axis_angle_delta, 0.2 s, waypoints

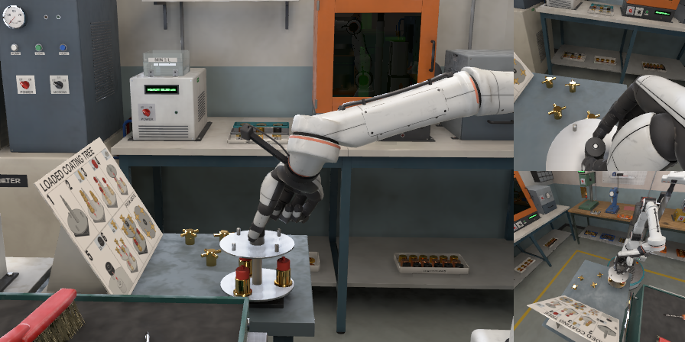R 639 -53 151, 45 -10 -89, -21 -98 0, 14, tips 21 40 176, 22 90 179, 9 61 105, -14 57 94, -30 56 84. Base. Camera 567 1136 588, 6 -96 -26, -100 -6 0

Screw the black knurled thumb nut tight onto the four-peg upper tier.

position: 0.0 0.1 0.0; rotation: 0.00 0.01 -1.00 6.4; gripper: 0.0; thumb: 0.3 3.3 -1.0; index: 0.5 -2.9 -1.2; middle: 0.0 0.0 -0.7; ring: 0.0 0.0 -0.6; little: 0.1 0.1 -0.6
base: 0.0 0.0 0.0
